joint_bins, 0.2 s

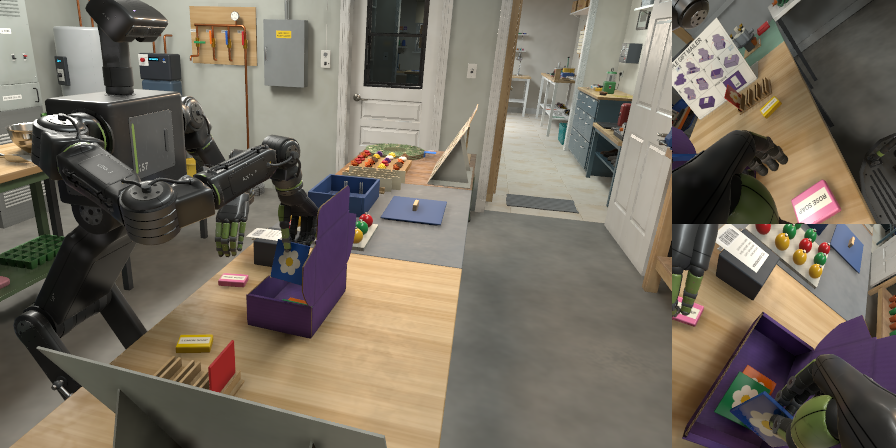R joints 75 25 -70 96 77 -86 -15, 470 -49 177, 3 -34 -94, 18 93 -33, 0, tips 16 38 124, 22 53 126, 4 52 125, -13 52 122, -27 49 109. L joints 14 29 -34 142 53 -93 -14, 256 57 107, 0 0 -100, -19 98 0, 68, tips 15 -5 125, 21 -88 126, 4 -88 125, -12 -89 121, -27 -89 109. Torso joints 444. Base. Camera 853 -1035 617, -26 90 -34, 96 28 3

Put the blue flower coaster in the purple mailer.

126 108 116 105 124 124 108 0 127 128 128 128 128 128 128 128 128 128 127 128 128 128 128 128 128 128 128 128 128 128 182 128 128 128 128 128 128 128 128 128 128 128 128 128 128 128 128 128 128 128
